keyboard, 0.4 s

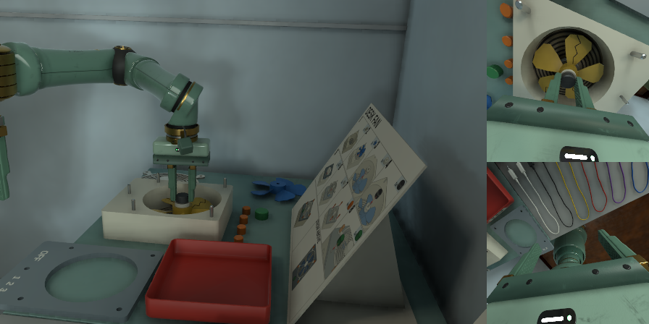R -294 191 402, 0 100 0, -37 0 -93, 110. L -117 357 850, 0 100 0, -100 0 2, 26. Base. Camera 1205, 1 31 95, 100 -3 0

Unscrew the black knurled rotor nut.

L> w1 q48 x26
